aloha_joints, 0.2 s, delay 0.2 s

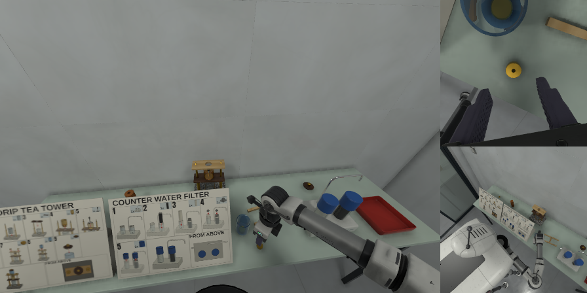R joints 94 94 -102 135 -95 79 -10, 533 -156 94, -1 0 -100, 77 -64 -1, 52. Torso joints 672. Base. Camera 258 2 701, 82 2 -57, 2 -100 0
[1.649, 1.647, -1.779, 2.363, -1.659, 1.376, -0.168, 0.47, 0.672, 0.000, 0.000, 0.000]

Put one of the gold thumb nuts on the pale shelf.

[1.649, 1.605, -1.856, 2.355, -1.746, 1.352, -0.159, 0.47, 0.669, 0.000, 0.000, 0.000]
